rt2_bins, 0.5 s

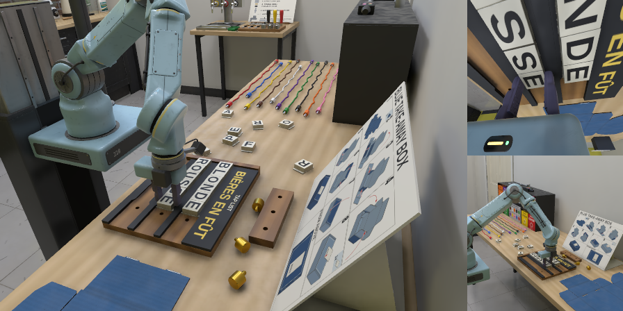R 514 -248 37, 0 -1 -100, 100 0 0, 35. Base. Camera 868 -736 473, -34 80 -49, 93 38 -4

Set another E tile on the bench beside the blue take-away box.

0 129 97 129 128 128 128 255 128 128 128
